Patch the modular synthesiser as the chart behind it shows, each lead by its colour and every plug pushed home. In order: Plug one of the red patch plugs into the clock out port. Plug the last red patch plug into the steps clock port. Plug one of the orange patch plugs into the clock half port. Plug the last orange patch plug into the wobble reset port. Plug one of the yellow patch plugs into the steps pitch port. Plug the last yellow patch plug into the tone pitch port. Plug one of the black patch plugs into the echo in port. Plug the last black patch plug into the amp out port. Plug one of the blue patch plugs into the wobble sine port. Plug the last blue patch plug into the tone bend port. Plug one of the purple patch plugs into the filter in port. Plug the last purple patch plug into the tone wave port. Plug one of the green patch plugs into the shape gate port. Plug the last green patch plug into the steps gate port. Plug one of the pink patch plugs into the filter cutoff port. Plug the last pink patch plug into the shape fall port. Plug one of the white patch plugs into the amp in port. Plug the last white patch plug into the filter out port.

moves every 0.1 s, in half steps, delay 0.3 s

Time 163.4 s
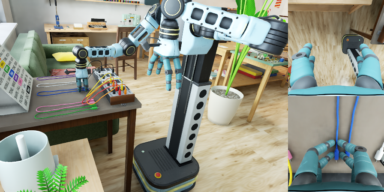C527 R417627508499600499456501590003t518491631i519510631m481515631r481488631e478570555 L521558400499600500456500590112t519566631i519434631m481434631r481566631e595517396

Rt500506500m500501501r500499500
Ri500494499
R499520507i500493499
R499510507t501510495i500486494m500489496r500512496
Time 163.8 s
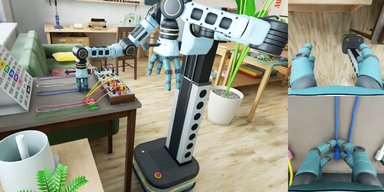C527 R417627508499600498457501590000t518494632i519509632m481516631r481489631e478570555 L521558400499600500456500590112t519566631i519434631m481434631r481566631e595517396

R499498507t501518490i500475486m500477490r500523489
R499478507t500524485i500466477m500469482r500531481
R500458506i500467478m500470483r500529482
R503456503
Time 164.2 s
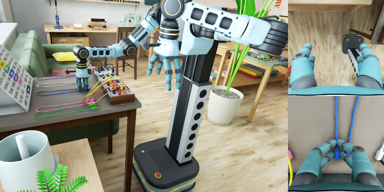C527 R418627508498600498456501590000t518494633i519509632m481515631r481490631e478571556 L521558400499600500456500590112t519566631i519434631m481434631r481566631e595517396

Rt500523486r500528482
hold
hold
hold
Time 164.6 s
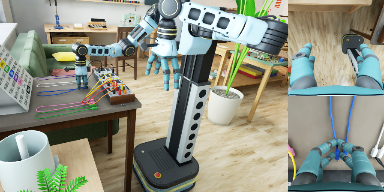C527 R417622508499600498456501590000t518495632i519508632m481514630r481492630e478571557 L520558400500600500456500590112t519566631i519434631m481434631r481566631e595517396

hold
hold
R503476503
R503454503499500504500
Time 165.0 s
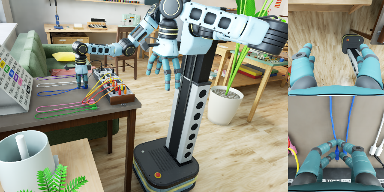C527 R417621508499600499456501590000t518495632i519508632m481514630r481492630e478571557 L520558400500600500456500590112t519566631i519434631m481434631r481566631e595517396

R513422504489500517500
R527406506479500532500
R546400510468498541500e558548576
R557404512458494543500
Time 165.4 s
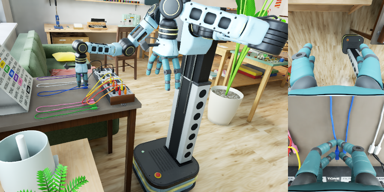C527 R417618508498600498456501590000t518495632i519508632m481514630r481492630e478571557 L520558400500600500456500590112t519566631i519434631m481434631r481566631e595517396

R564418513451490541500
R566434512446486537500
R568448512446482535500
R570460513445478533500
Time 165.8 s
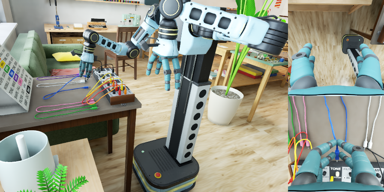C527 R423602509478596483455505589000t518495632i519508632m481514630r481492630e486577568 L520558400500600500456500590112t519566631i519434631m481434631r481566631e595517396

R574470514446474535500
R577478514448472536500
R585484514451474541500
R592490512455478548500
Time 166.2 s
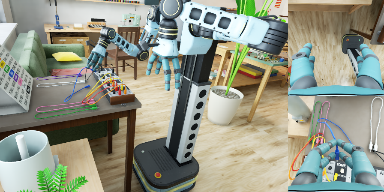C527 R433592510462580453444521580000t518495632i519508632m481514630r481492630e504584582 L520558400500600500456500590112t519566631i519434631m481434631r481566631e595517396

R598494512462492555500
R599500511472508559500
R595504509482526557500
R588512508488538554500
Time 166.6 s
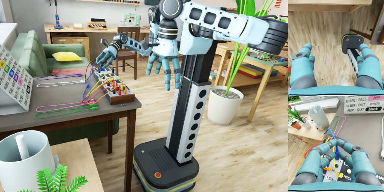C527 R447588511457553427427527563000t518495632i519508632m481514630r481492630e528581596 L520558400500600500456500590112t519566631i519434631m481434631r481566631e595517396

R579520506490548548500
R572532504490552543500
R558552502490554537500
R544568500490548532500
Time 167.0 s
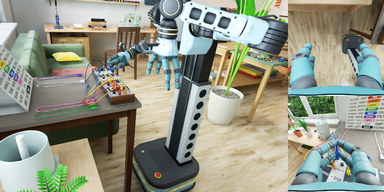C527 R462588512437526427427511567000t518497631i519507632m481514630r481492630e556569600 L520558400500600500456500590112t519566631i519434631m481434631r481566631e595517396

R525574499491534522500
R513566501495518512500
R503546503
hold
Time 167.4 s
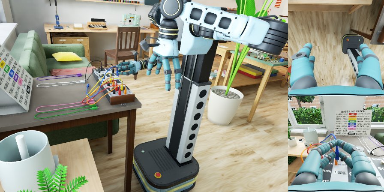C527 R472595513414505449449500586000t518497631i519507632m481514630r481492630e570563589 L521558400500600500456500590112t519566631i519434631m481434631r481566631e595517396

hold
hold
hold
hold
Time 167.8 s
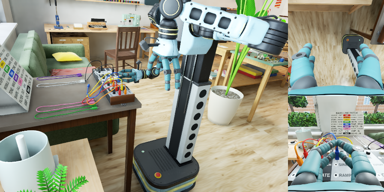C527 R473604513410500456456500590000t518497631i519507632m481514630r481492630e568567585 L520558400500600500456500590112t519566631i519434631m481434631r481566631e595517396

hold
hold
hold
hold
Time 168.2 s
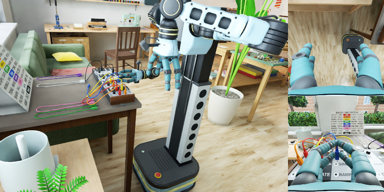C527 R473604513410500456456500590000t518497631i519507632m481514630r481492630e568567585 L520558400500600500456500590112t519566631i519434631m481434631r481566631e595517396

R503504500496500504500
R504510498493500510500
R504514498491500513500
R503514500
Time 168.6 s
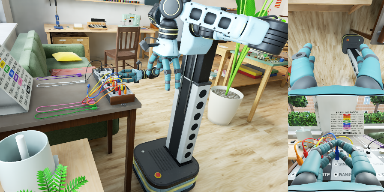C527 R473604513410500456456500590000t518497631i519507632m481514630r481492630e568567585 L520558400500600500456500590112t519566631i519434631m481434631r481566631e595517396

R501514501
R501514501
R501514501
R500514500
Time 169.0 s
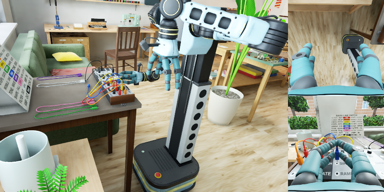C527 R474606512410493456456501590000t518497631i519507632m481514630r481492630e565569586 L520558400500600500456500590112t519566631i519434631m481434631r481566631e595517396

R499512501
hold
R500506503
hold
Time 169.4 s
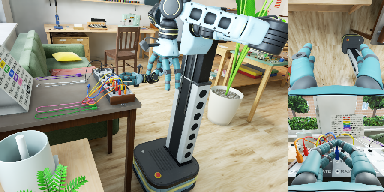C527 R474608512410492456456501590000t518497631i519507632m481514630r481492630e564570586 L520558400500600500456500590112t519566631i519434631m481434631r481566631e595517396

hold
R497506500
R493506499500500497500t500516491i500475485m500477489r500521488
Rt500513493i500480489m500482492r500516491
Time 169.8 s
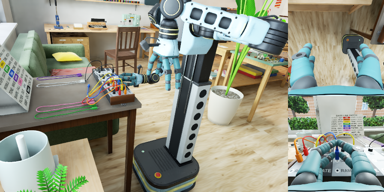C527 R474609512410492457456501590000t518497631i519507632m481514630r481492630e563571585 L521558400500600500456500590112t519566631i519434631m481434631r481566631e595517396

Rt500510495i500483492m500486495r500513494
Rt500509496i500486494m500489496r500510496
Rt500507497i500488495m500491497r500508497
Rt500507497i500490495m500492497r500507497
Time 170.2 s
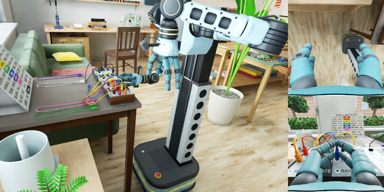C527 R473609512410493457456501590000t518497631i519507632m481514631r481492630e563571585 L521558400500600500456500590112t519566631i519434631m481434631r481566631e595517396

Rt500506498i500491496m500494498r500506498
Rt500515492i500477487m500480491r500519490
R497502500t500511495i500484492m500487495r500513494
Rt500504498i500493497m500496499r500504499
R497504500t500503498i500494497r500503499
R497508500t500503498i500494497
R497510500t500503498i500494497
R499512501
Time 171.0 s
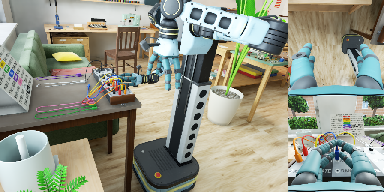C527 R473609512410493457456501590000t518496632i519508632m481515631r481491631e563571585 L521557400500600500456500590112t519566631i519434631m481434631r481566631e595517396

R499514501
R499516501t500518490i500473484m500474487r500525486
R499516501t500530478i500458463m500457468r500541466
R500514503t500536468i500452447m500451453r500547451
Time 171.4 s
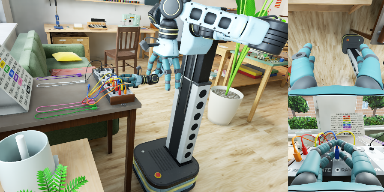C527 R473611512410493457456501590000t518496631i519508631m481515631r481491631e563572585 L520558400500600500456500590112t519566631i519434631m481434631r481566631e595517396

Rt500535469
R500512503t500534470
Rt500534471i500452447
hold
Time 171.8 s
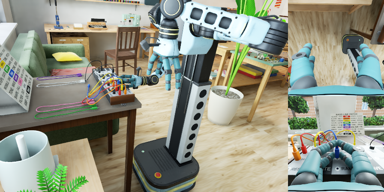C527 R473612512410492457456501590000t518499629i519507631m481513631r481493630e561573584 L521557400500600500456500590112t519566631i519434631m481434631r481566631e595517396

hold
R501510501t500531475i500454454m500454459r500543458
R500508503t500515489i500470478m500469480r500528480
R500506503t500493499i500498496m500493497r500502497
Rt500485502i500509500m500503501r500491501
R500504500t500485503i500512501m500504501r500491501
R501500501t500491502r500491501
R502492504504500493500i500505501m500503500
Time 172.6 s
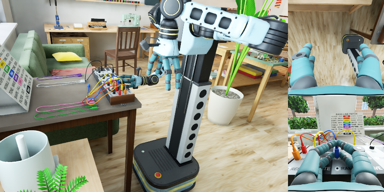C527 R473612512410492457456501590000t518494629i519507630m481514631r481490630e562572584 L521558400500600500456500590112t519566631i519434631m481434631r481566631e595517396

R500484508507500487500i500501500r500495500
R499484507508500488500t500501500r500499500
R499490504504500493500m500499500r500502500
Rr500503500
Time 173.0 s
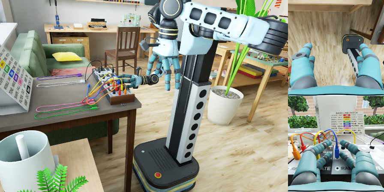C527 R473611512410495457456501590018t518483631i519517631m481517631r481481631e562572584 L520558400500600500456500590112t519566631i519434631m481434631r481566631e595517396

R499500501
hold
Rt500505500i500495500m500494500r500505500
Rr500505500
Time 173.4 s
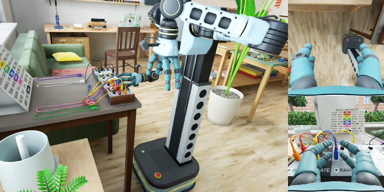C527 R473610512410501456456500590017t518484631i519517631m481517631r481482631e566569584 L520558400500600500456500590112t519566631i519434631m481434631r481566631e595517396

Rt500506500m500494500r500505500
Rt500506500i500495500m500494500r500505500
Rt500506500i500495500m500499499r500501500
Rt500506500i500495500m500500499
Rt500506499i500495500r500500499
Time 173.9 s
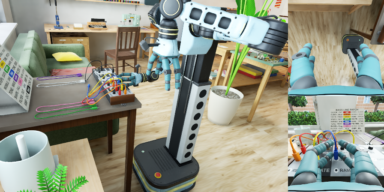C527 R473610512410501457457500590008t518489631i519513631m481513632r481486631e566569584 L520558400500600500456500590112t519566631i519434631m481434631r481566631e595517396

Rt500507499i500495499
Ri500493500
Rt500506497i500493497m500493498r500506498
Rt500514492i500480489m500480491r500518492
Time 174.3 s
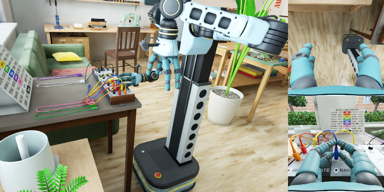C527 R473610512410501456456500590000t518494632i519510632m481514632r481487631e566569584 L520558400500600500456500590112t519566631i519434631m481434631r481566631e595517396

Rt500522487i500470481m500470484r500528485
Rt500524485i500467478m500468480r500530482
hold
Rm500468481
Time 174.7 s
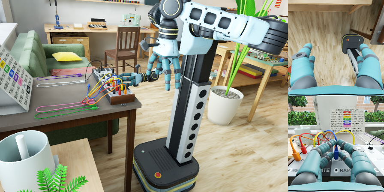C527 R473610512410501456456500590000t519494632i519509632m481513631r481489630e566569584 L520558400500600500456500590112t519566631i519434631m481434631r481566631e595517396

hold
hold
R500506503t500532477i500457463m500457466r500540468
R499512501t500538468i500451448m500451452r500546454
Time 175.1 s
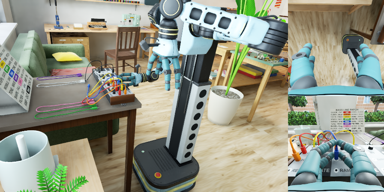C527 R473610512410501456456500590000t519495632i519509632m481512631r481490630e566569584 L520558400500600500456500590112t519566631i519434631m481434631r481566631e595517396

R499516501t500538467i500451447m500451450r500547453
R499522501
hold
hold
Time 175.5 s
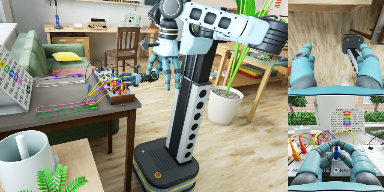C527 R472610512410500457457500590000t519495631i519508631m481511631r481491630e565570584 L520558400500600500456500590112t519566631i519434631m481434631r481566631e595517396

hold
hold
hold
R499514501
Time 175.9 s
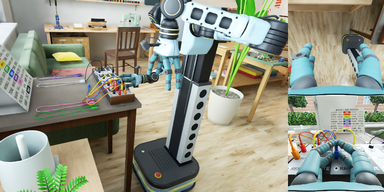C527 R473612512410499457457500590000t519496631i519507631m481511631r481491630e564571584 L521558400500600500456500590112t519566631i519434631m481434631r481566631e595517396

hold
R499516501
hold
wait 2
R499510501501500499500t500534472i500454454m500453456r500544459
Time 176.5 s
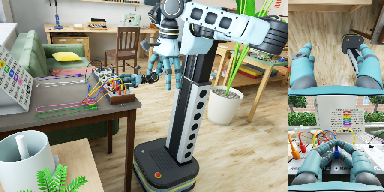C527 R473612512410499457457500590000t519496631i519507631m481511631r481491630e564571584 L521557401499600500456500590112t519566631i519434631m481434631r481566631e595517396

R500506503500500500500t500518487i500470478m500468479r500529481
R500504503t500496497i500497496m500494496r500503497
R502500504t500488500i500509500m500505500r500493501
R503500503t500488501i500512501m500505500r500492501
R504494504t500489501i500512501m500505500r500493501
R510474507t500497501i500505501r500497501
R516448509496500502500i500501500m500501500
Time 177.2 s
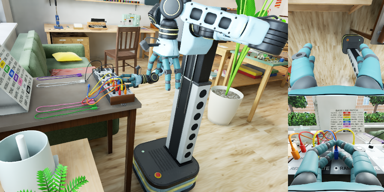C527 R473612512410499457457500590001t519490630i519508630m481513631r481488630e564571584 L520558400500600500456500590112t519566631i519434631m481434631r481566631e595517396

R510416512492502506500t500502500i500499500r500501500
R495392514489500512500m500499500
R464396518508490512500i500499500
R437418521532476510500
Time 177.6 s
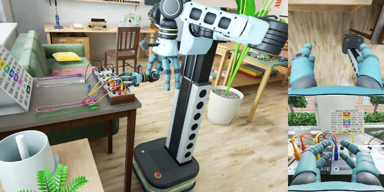C527 R474608513410499457457500590020t519482631i519518631m481517631r481482631e566568586 L520558400500600500456500590112t519566631i519434631m481434631r481566631e595517396

R421448520555464508500
R420470518568458506500
R426484515575458504500
R431492512578460504500
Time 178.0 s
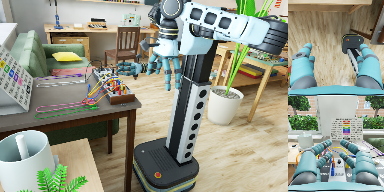C527 R470592515412496452452495588018t519483631i519517631m481517631r481483631e568564591 L521558400500600500456500590112t519566631i519434631m481434631r481566631e595517396

R435496511581462504500e385532557
R438500511582462505500e361528559
R438504511584464504500e342522552
R437506512582468503500e333516536
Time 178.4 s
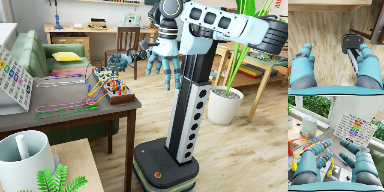C527 R457589517426517435434462565017t519483631i519517631m481516631r481483631e557568600 L520557400500600500456500590112t519566631i519434631m481434631r481566631e595517396

R438510511579472497500
R438512511579476491500
R437518512574484482500
R437522512570490475500
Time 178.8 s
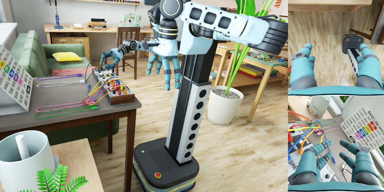C527 R447590518440546435426438524017t519483631i519517631m481516631r481483631e532573609 L520558400500600500456500590112t519566631i519434631m481434631r481566631e595517396

R440528512562496465500
R445532509556500457500
R454536506548504449500
R462538503542506443500
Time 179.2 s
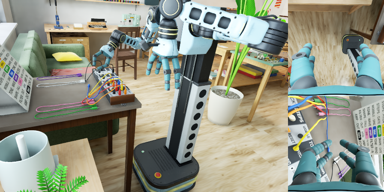C527 R436593520451575455420441489017t519483631i519517631m481516631r481483631e504573606 L520558400500600500456500590112t519566631i519434631m481434631r481566631e595517396

R469538501536508441500
R472538501532510442500
R475544504521508460500
R479546505512506478500
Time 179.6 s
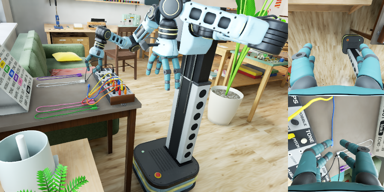C527 R428600521475595482408470476017t519483631i519517631m481516631r481483631e485572591 L520558400500600500456500590112t519566631i519434631m481434631r481566631e595517396

R488536508
hold
R499506504499500501500
hold
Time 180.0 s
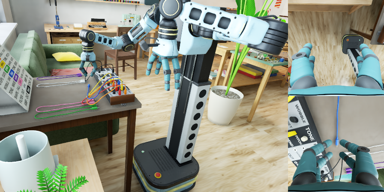C527 R424608522501600496402500478017t519483631i519517631m481516631r481483631e476569578 L520558400500600500456500590112t519566631i519434631m481434631r481566631e595517396

hold
hold
hold
hold
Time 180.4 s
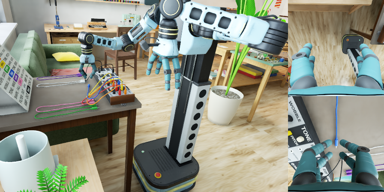C527 R423610522501600497402500478017t519483631i519517631m481516631r481483631e476569578 L520558400500600500456500590112t519566631i519434631m481434631r481566631e595517396

R503498500
hold
hold
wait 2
R501522499500502500500
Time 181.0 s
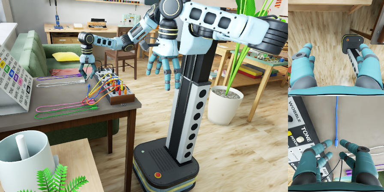C527 R423610522501600497402500478017t519483631i519517631m481516631r481483631e476569578 L520558400500600500456500590112t519566631i519434631m481434631r481566631e595517396

R503542494501504501500
R503560491503506500500
R504562490503506500500
R503560491
R503552497
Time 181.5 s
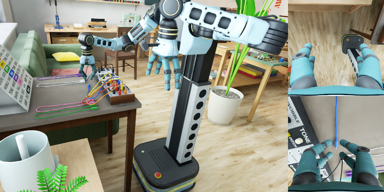C527 R423613521501600497402500479017t519483631i519517631m481516631r481483631e476569577 L520558400500600500456500590112t519566631i519434631m481434631r481566631e595517396

R503548500499502501500
R501542501t500505500i500495500m500496500r500505500
R500530503
R500520503t500505500i500495500m500496500
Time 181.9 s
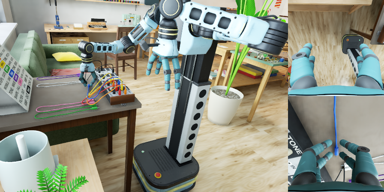C527 R423623520501600498402501482017t519483631i519517631m481516631r481483631e478571574 L520558400500600500456500590112t519566631i519434631m481434631r481566631e595517396

R500520503t500505500i500495500m500496500r500504500
Rt500505500i500495500r500504500
Rt500505500i500495500m500496500
Rt500505500i500495500m500496500
